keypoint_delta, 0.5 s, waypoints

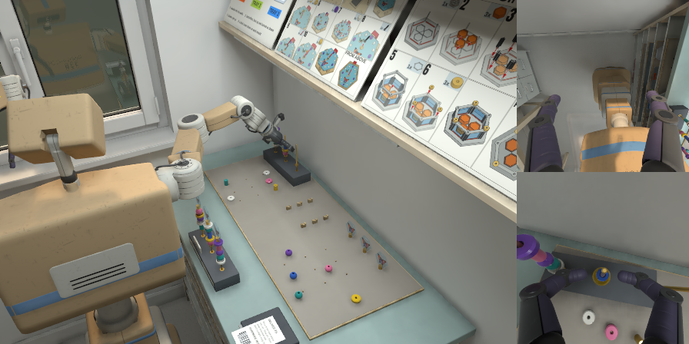R 70 884 1494, 51 77 38, 60 0 -80, 41, tips 0 -30 131, 0 28 130. L -733 681 1149, 0 100 0, 91 0 42, 126, tips 0 75 146, 0 -74 147. Base. Camera 1001, -3 56 83, 100 5 0

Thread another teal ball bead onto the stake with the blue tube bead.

R474483466498499504503499497t500499500i500503500 L500500500 B500500500
